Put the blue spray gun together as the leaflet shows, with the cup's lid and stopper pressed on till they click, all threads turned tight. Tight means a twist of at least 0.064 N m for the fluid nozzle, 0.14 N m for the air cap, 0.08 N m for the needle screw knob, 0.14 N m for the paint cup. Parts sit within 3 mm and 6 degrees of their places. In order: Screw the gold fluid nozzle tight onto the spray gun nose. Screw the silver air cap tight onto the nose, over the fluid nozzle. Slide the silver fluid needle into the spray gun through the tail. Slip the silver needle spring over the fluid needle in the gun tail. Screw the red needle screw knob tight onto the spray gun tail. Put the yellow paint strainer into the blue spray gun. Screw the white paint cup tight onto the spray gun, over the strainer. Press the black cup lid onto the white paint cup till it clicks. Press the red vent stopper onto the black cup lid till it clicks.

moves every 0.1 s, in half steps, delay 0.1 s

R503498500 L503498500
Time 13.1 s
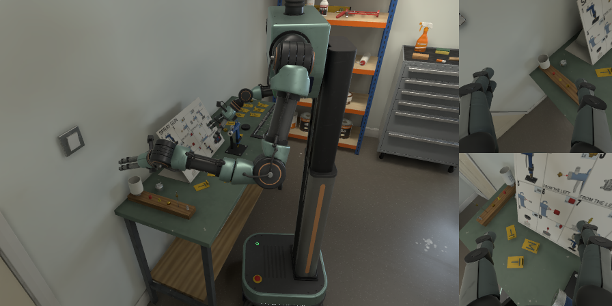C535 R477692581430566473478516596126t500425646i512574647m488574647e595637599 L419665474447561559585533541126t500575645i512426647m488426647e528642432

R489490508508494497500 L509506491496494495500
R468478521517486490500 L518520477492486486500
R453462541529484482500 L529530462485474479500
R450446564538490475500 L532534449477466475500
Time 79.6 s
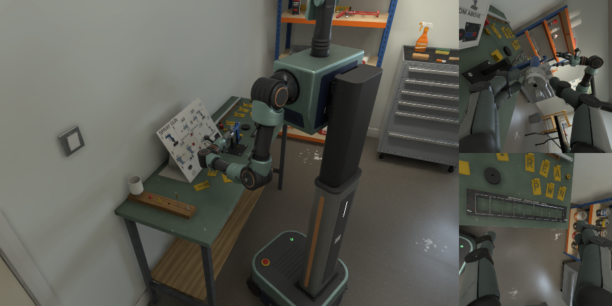C535 R576679674480586546528460587126t500425646i512574647m488574647e650664613 L496704587545502589535408484045t500532645i512469647m488469647e523684479

L500498497457496403500t500495500i500508500m500505500
L500498497455496401500i500510500
L499500498457496403500t500495500i500505500m500505500
L499500498455496404500t500495500i500505500m500505500
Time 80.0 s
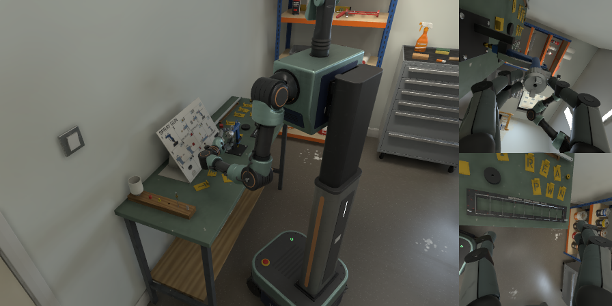C535 R576679674480586546528460587126t500425646i512574647m488574647e650664613 L496704587543499590467407515038t500528645i512474647m488472647e524684479

L499500498462496421500t500500499i500500499m500505500
L500498497479498458500t500499500i500501500m500501500
Lt500495499i500503499m500502499
Lt500495499m500501499
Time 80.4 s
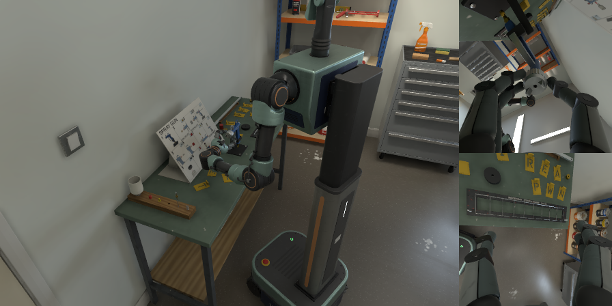C535 R576679674480586546528460587126t500425646i512574647m488574647e650664613 L496704587541500591425443534034t500527645i512477646m488476647e525684478

Lm500502499
L502498499509500519500t500492498i500507499m500506499
L502498499524500554500t500485496i500512497m500511497
L502498496538500583500t500480493i500516495m500515496
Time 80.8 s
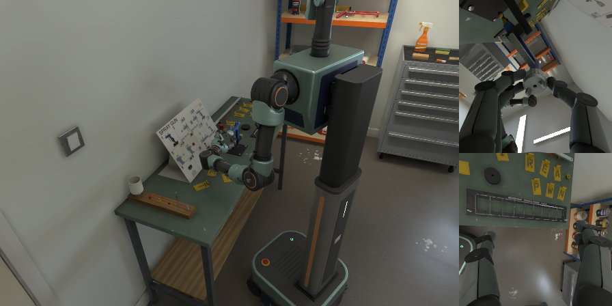C535 R576679674480586546528460587126t500425646i512574647m488574647e650664613 L496704588541500591431435531031t500525645i512477647m488477646e525684478

L503498498543500597500
L503498498543500597500t500478492i500517494m500516495
L504498495542500598500t500476490i500519493m500517494
L505500496543500600500t500474489i500520493m500519493
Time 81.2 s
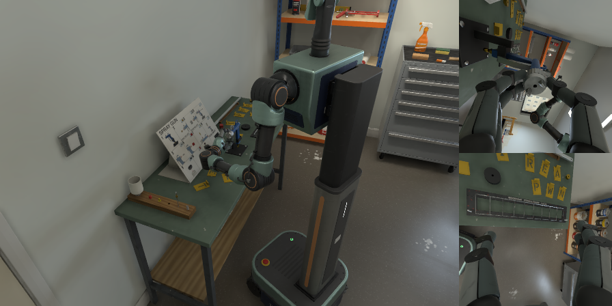C535 R576679674480586546528460587126t500425646i512574647m488574647e650664613 L496704588541500591489401504029t500524645i512478646m488478646e525684478

L505500496542500598500
L504502495542500595500
L504502495545500599500
L505502496543500600500
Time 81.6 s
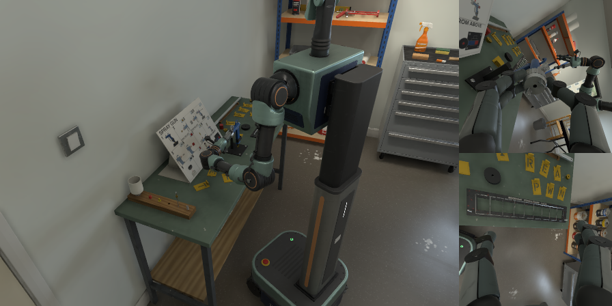C535 R576679674480586546528460587126t500425646i512574647m488574647e650664613 L496704588540500591556421475029t500524645i512478646m488478646e525684478

L504504495542500598500
L504504495542500598500
L502504496542502598500
L502504496542500598500
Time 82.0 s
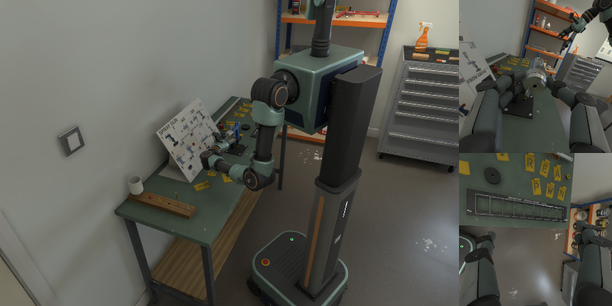C535 R576679674480586546528460587126t500425646i512574647m488574647e650664613 L496704588540499592591485460029t500524645i512478646m488478646e526684478

L502506496543500600500
L500506497542500598500
L500506497542500598500
L499504498541500597500
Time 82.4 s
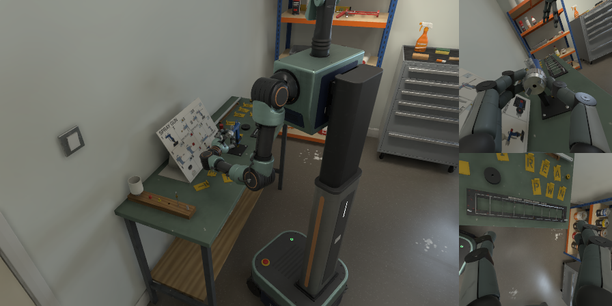C535 R576679674480586546528460587126t500425646i512574647m488574647e650664613 L496704588541499591574560468029t500524645i512478646m488477646e525684478

L499504498541500597500
L499504498542500598500
L499504498543500600500
L497502500541500601500
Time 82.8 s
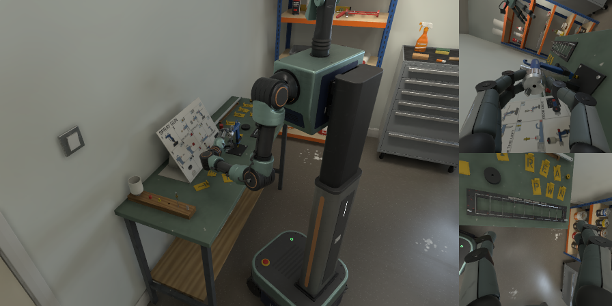C535 R576679674480586546528460587126t500425646i512574647m488574647e650665613 L496704588541499591516599494029t500523645i512478647m488477646e525685478

L496502498542500598500
L498500497542500598500t500486496i500512497m500511497
L499500498542498598500t500499500i500501500m500501500
L499500498534498581500t500501500i500499500m500499500
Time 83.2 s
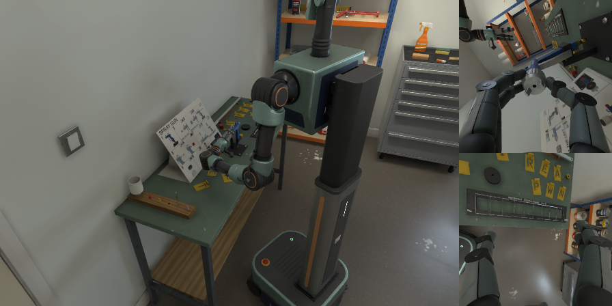C535 R576679674480586546528460587126t500425646i512574647m488574647e650665613 L496705588541500591448582524030t500524645i512478647m488477646e525685479

L499500498519500543500t500502500i500498500m500498500
Lt500503500i500497500m500497500
Lt500506500i500494500m500495500
L500498497491500481500t500505500i500494500m500495500
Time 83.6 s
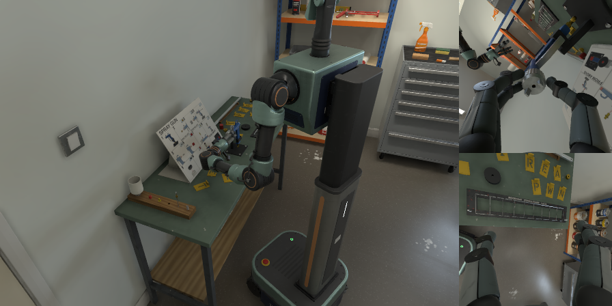C535 R576679674480586546528460587126t500425646i512574647m488574647e650665613 L496705588541500591428561533036t500527645i512474647m488473647e525684479

L500498497476500446500
L500498497463500415500i500499500m500499500
L502500499458500402500t500501500
L503500498458500402500
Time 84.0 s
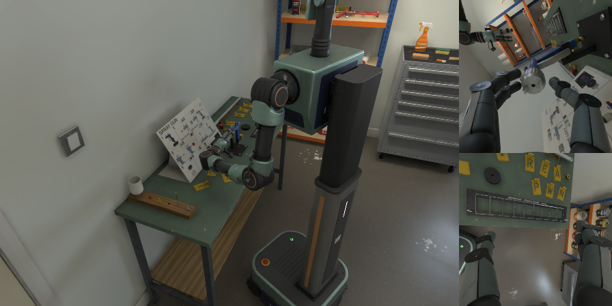C535 R576679674480586546528460587126t500425646i512574647m488574647e650664613 L496705588541500591461590517045t500531645i512469647m488469647e525684478

L503498498457500403500
L502498496457500403500
L500498497457500403500
L500498497457500400500
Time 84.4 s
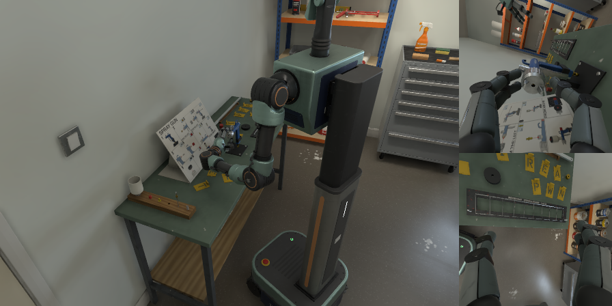C535 R576679674480586546528460587126t500425646i512574647m488574647e650664613 L496705588541500591529595487045t500531645i512470647m488469647e525684478

L503498498457500400500
L503498498457500400500
L503498498457500400500
L500496497458500405500
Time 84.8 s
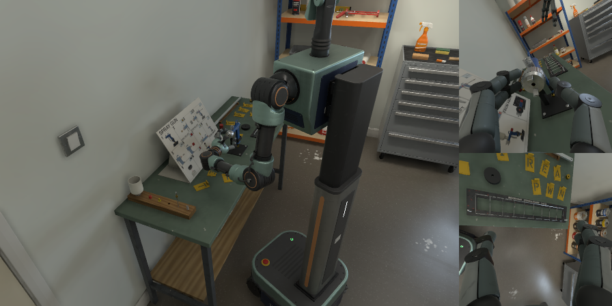C535 R576679674480586546528460587126t500425646i512574647m488574647e650664613 L496705588541500591581545463045t500531645i512470647m488469647e525685478

L500496497457500403500
L500496497458500405500
L500498497457500400500
L500498497457500400500
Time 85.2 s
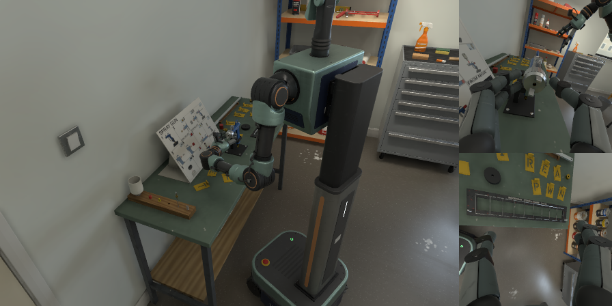C535 R576679674480586546528460587126t500425646i512574647m488574647e650664613 L497704587541500591587471461045t500531645i512470647m488469647e525684478

L502498499457500400500
L500496500457500400500
L499496498457500403500
L499498498458500405500
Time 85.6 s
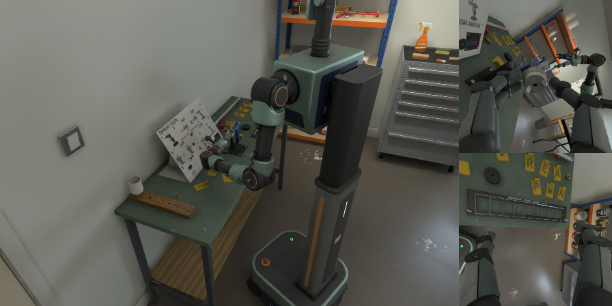C535 R576679674480586546528460587126t500425646i512574647m488574647e650664613 L496704588541500591544412480045t500531645i512470647m488469647e525684478

L499498498455500401500
L499498498458500402500t500493500i500506499m500505500
L499498498458500402500t500490500
L499498498457500403500t500495500i500506500m500505500
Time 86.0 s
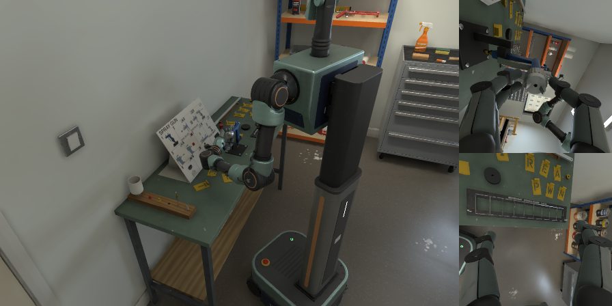C535 R576679674480586546528460587126t500425646i512574647m488574647e650664613 L496704588541500591475404511040t500528645i512472647m488471647e525684478

L499498498457500403500t500501500i500505500m500505500
L499500498464500420500i500505500m500505500
L502500499481500457500t500494498i500503499m500503499
Lt500483495i500509497m500509497
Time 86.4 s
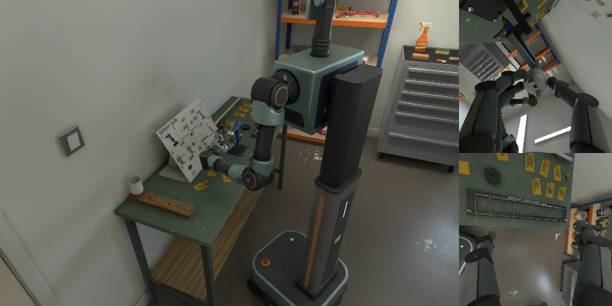C535 R576679674480586546528460587126t500425646i512574647m488574647e650664613 L496704588541500591426441533034t500528646i512477647m488476647e525684478

Lt500476492i500514495m500516495
Lt500477492i500515495m500517495
L502498496509500519500t500475490i500518493m500520493
L502498496524500554500
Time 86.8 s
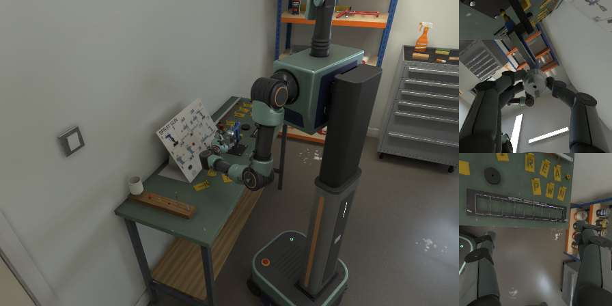C535 R576679674480586546528460587126t500425646i512574647m488574647e650664613 L496704588541500591426442533030t500524645i512478646m488476646e525684478

L502498496537500585500
L504498495543500597500
L504498495545500599500
L504498495543500600500
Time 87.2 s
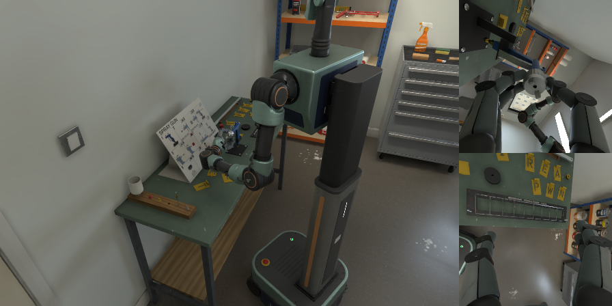C535 R576679674480586546528460587126t500425646i512574647m488574647e650664613 L496704588541500591471405512029t500524645i512478646m488477646e525684478

L506500495544500601500
L506500495543500600500
L505502494543500600500
L505502494543500600500
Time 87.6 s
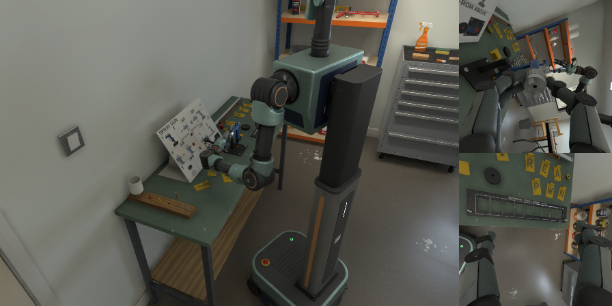C535 R576679674480586546528460587126t500425646i512574647m488574647e650664613 L496704588541500591541411482029t500524645i512478646m488477646e525684478

L504504495542500598500
L504504495543500600500
L504506495542500598500
L504506495543500600500
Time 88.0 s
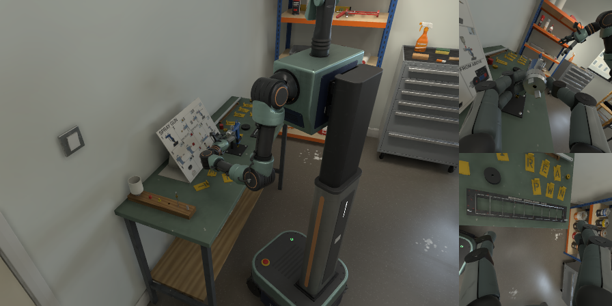C535 R576679674480586546528460587126t500425646i512574647m488574647e650664613 L496704588540500591586467462029t500524645i512478646m488477646e525684478

L502506496543500600500
L502506496542500598500
L500506497542500598500
L500506497542500598500
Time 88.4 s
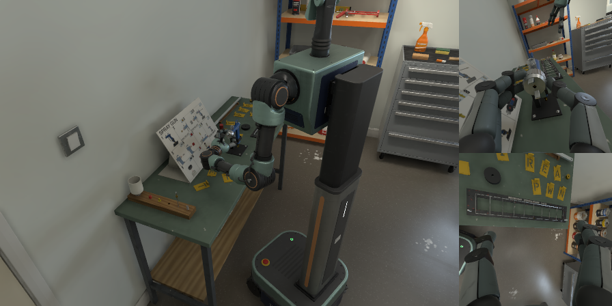C535 R576679674480586546528460587126t500425646i512574647m488574647e650664613 L497704588541499591583542463029t500523645i512478646m488476646e526685478

L498506497543500600500
L498506497542500598500
L496504498541500601500
L496504498542498598500
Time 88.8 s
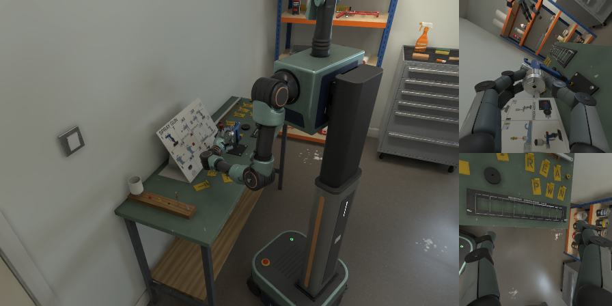C535 R576679674480586546528460587126t500425646i512574647m488574647e650665613 L497704588541499591534593485029t500523645i512478646m488476646e525685479

L496502498544498601500
L496502498544500601500
L496500498543500600500t500486495i500510497m500511497
L496500498544500601500t500499500i500501500m500501500
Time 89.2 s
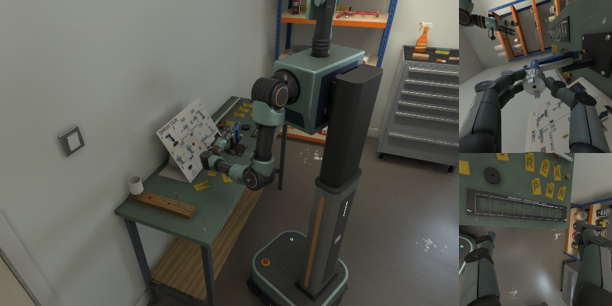C535 R576679674480586546528460587126t500425646i512574647m488574647e650665613 L496705588541500591464592516029t500523645i512478646m488476646e525685479

L496500498534500581500t500501500i500499500m500499500
L499498498519500543500t500503500i500498500m500498500
L499498498506498515500t500504500i500497500m500497500
Lt500506500i500496500m500496500
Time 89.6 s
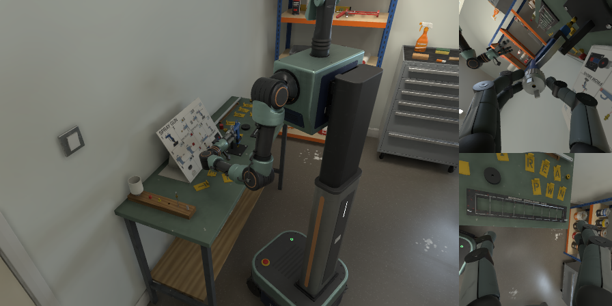C535 R576679674480586546528460587126t500425646i512574647m488574647e650665613 L496705588541500591428562532035t500526645i512475646m488473647e525685479

L500500497493500483500i500495500m500496500
L502500499477500445500m500498500
L502498499462500414500i500498500
L502498496458500405500
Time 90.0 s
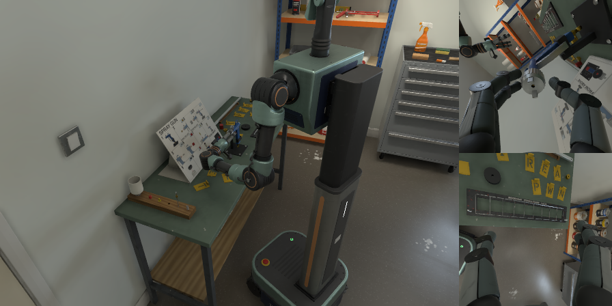C535 R576679674480586546528460587126t500425646i512574647m488574647e650664613 L496705588540500591446581524044t500531645i512470647m488470647e525685479

L502500496458500402500
L502500496458500402500
L502498499458500402500
L502498499457500400500
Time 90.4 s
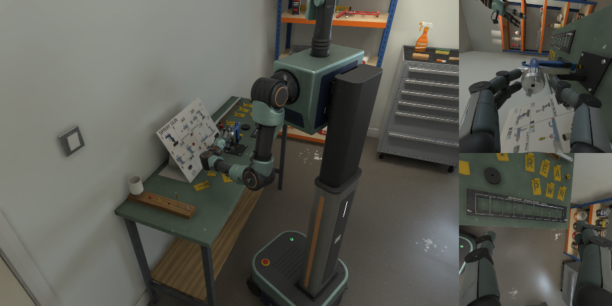C535 R576679674480586546528460587126t500425646i512574647m488574647e650664613 L496705588541500591512599494044t500531645i512470647m488470647e525685479

L503498498458500402500
L502498496457500403500
L502498496458500402500
L502498496459500403500
